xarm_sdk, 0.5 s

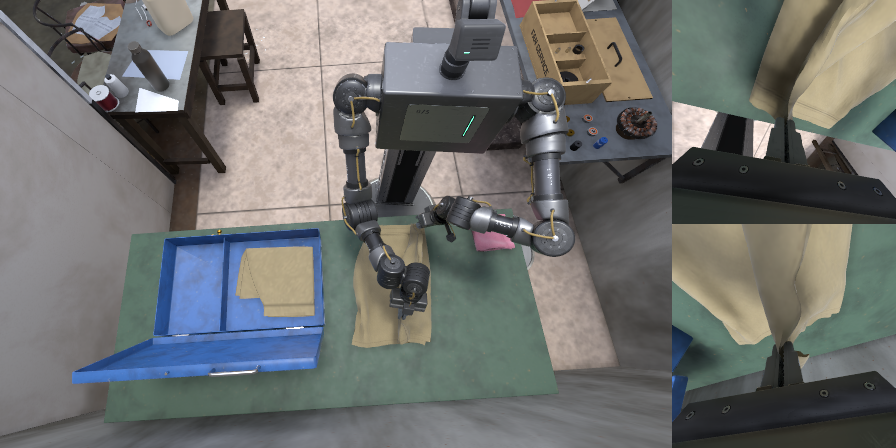R 640 -52 145, 43 -6 -90, 7 100 -3, 3. L 300 19 116, -7 -29 -96, 34 -91 25, 2. Base. Camera 748 -233 1333, -33 -5 -94, -7 100 -3
right.set_servo_cartesian([639.8, -52.3, 145.5, -178.0, 25.7, 176.8])
right.set_gripper_position(24)
left.set_servo_cartesian([300.4, 18.8, 116.2, 165.5, 9.3, 18.0])
left.set_gripper_position(18)
base.move(0.0, 0.0, 0.0)

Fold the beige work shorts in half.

right.set_servo_cartesian([640.7, -50.0, 146.0, -177.9, 25.8, 176.7])
right.set_gripper_position(16)
left.set_servo_cartesian([300.0, 19.2, 116.4, 165.4, 9.3, 18.0])
left.set_gripper_position(1)
base.move(0.0, 0.0, -6.2)
